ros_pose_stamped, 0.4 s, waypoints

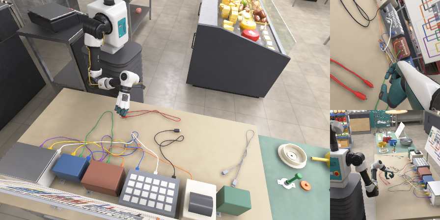R 303 -406 59, -30 -22 -93, 59 -81 0, 6, tips 17 32 106, 18 63 108, 7 43 74, -10 40 66, -22 39 60. Base. Camera 787 -949 910, -23 62 -75, 90 42 7
pose: {position: {x: 0.3031, y: -0.4058, z: 0.0591}, orientation: {x: 0.934, y: 0.302, z: -0.180, w: 0.059}}
gripper: {position: 0.0062}
thumb: {thumb_x: 0.0174, thumb_y: 0.0317, thumb_z: 0.1063}
index: {index_x: 0.0181, index_y: 0.0626, index_z: 0.1076}
middle: {middle_x: 0.0066, middle_y: 0.0433, middle_z: 0.0737}
ring: {ring_x: -0.0097, ring_y: 0.0405, ring_z: 0.0660}
little: {little_x: -0.0215, little_y: 0.0392, little_z: 0.0596}
base: {forward: 0.0000, left: 0.0000, turn_left: 0.000}

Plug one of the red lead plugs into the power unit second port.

pose: {position: {x: 0.3040, y: -0.4056, z: 0.0590}, orientation: {x: 0.934, y: 0.303, z: -0.181, w: 0.059}}
gripper: {position: 0.0066}
thumb: {thumb_x: 0.0173, thumb_y: 0.0316, thumb_z: 0.1065}
index: {index_x: 0.0181, index_y: 0.0624, index_z: 0.1076}
middle: {middle_x: 0.0066, middle_y: 0.0435, middle_z: 0.0734}
ring: {ring_x: -0.0097, ring_y: 0.0402, ring_z: 0.0659}
little: {little_x: -0.0215, little_y: 0.0393, little_z: 0.0597}
base: {forward: -0.0336, left: -0.0137, turn_left: 0.064}
